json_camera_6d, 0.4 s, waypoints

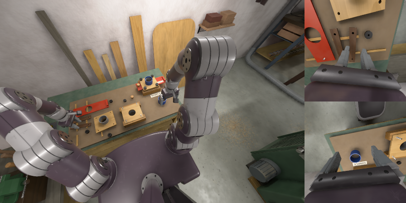R 107 -5 692, 0 54 84, -93 31 -20, 94. L -523 158 708, 0 54 84, 7 84 -54, 36. Base. Camera 1612, 0 -54 -84
{"right": {"position": [0.107, -0.005, 0.692], "rotation": [0.374, 0.781, -0.500, -0.928, 0.315, -0.201], "gripper": 0.094}, "left": {"position": [-0.523, 0.158, 0.708], "rotation": [0.997, -0.059, 0.039, 0.071, 0.840, -0.538], "gripper": 0.036}, "base": [0.000, 0.000, 0.000]}

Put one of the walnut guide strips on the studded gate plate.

{"right": {"position": [0.107, -0.005, 0.692], "rotation": [0.374, 0.781, -0.500, -0.928, 0.315, -0.200], "gripper": 0.094}, "left": {"position": [-0.526, 0.165, 0.733], "rotation": [0.980, -0.170, 0.107, 0.201, 0.825, -0.528], "gripper": 0.036}, "base": [0.000, 0.000, 0.000]}
